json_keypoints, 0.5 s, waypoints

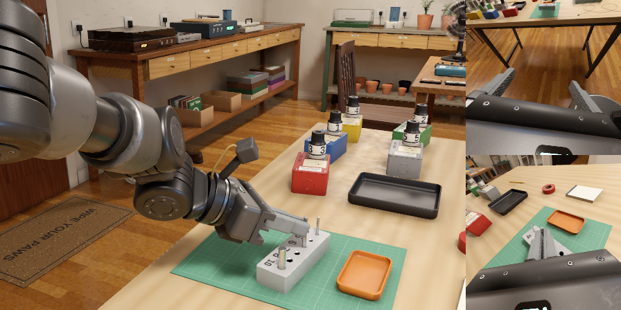R 642 -645 67, 70 -57 -43, -63 -77 0, 5. L 418 91 131, 33 -80 -50, -93 -19 -31, 110. Camera 107 -892 385, 78 53 -34, 56 -83 0
{"right": {"points": [557.9, -576.0, 118.2, 649.5, -635.2, 66.7, 634.0, -654.3, 66.7]}, "left": {"points": [378.9, 187.3, 191.1, 357.6, 78.6, 111.3, 478.8, 103.1, 151.7]}}

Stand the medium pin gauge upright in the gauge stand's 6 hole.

{"right": {"points": [558.0, -576.4, 108.7, 648.3, -637.2, 57.2, 635.5, -652.8, 57.3]}, "left": {"points": [378.7, 187.3, 191.3, 357.5, 78.7, 111.4, 478.6, 103.2, 151.8]}}
